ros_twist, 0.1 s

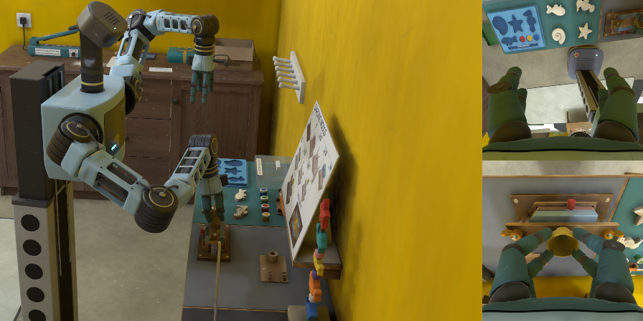R 419 -7 101, 20 4 -98, -14 99 1, 28, tips 19 -22 130, 19 22 131, -19 22 131, -19 -22 130. L 316 292 371, 0 0 -100, 0 -100 0, 112, tips 19 66 131, 19 -66 131, -19 -66 131, -19 66 131. Base. Camera 639 -1681 1011, -8 91 -40, 99 12 6

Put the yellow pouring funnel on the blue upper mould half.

right_twist: {linear: {x: 0.000, y: 0.000, z: 0.000}, angular: {x: 0.00, y: 0.00, z: 0.00}}
right_gripper: {position: 0.013}
right_thumb: {thumb_x: 0.000, thumb_y: 0.000, thumb_z: 0.000}
right_index: {index_x: 0.000, index_y: 0.000, index_z: 0.000}
right_middle: {middle_x: 0.000, middle_y: 0.000, middle_z: 0.000}
right_ring: {ring_x: 0.000, ring_y: 0.000, ring_z: 0.000}
left_twist: {linear: {x: -0.004, y: -0.001, z: -0.003}, angular: {x: 0.00, y: 0.00, z: 0.00}}
left_gripper: {position: 0.112}
left_thumb: {thumb_x: 0.000, thumb_y: 0.000, thumb_z: 0.000}
left_index: {index_x: 0.000, index_y: 0.000, index_z: 0.000}
left_middle: {middle_x: 0.000, middle_y: 0.000, middle_z: 0.000}
left_ring: {ring_x: 0.000, ring_y: 0.000, ring_z: 0.000}
cmd_vel: {linear: {x: 0.000, y: 0.000}, angular: {z: 0.00}}
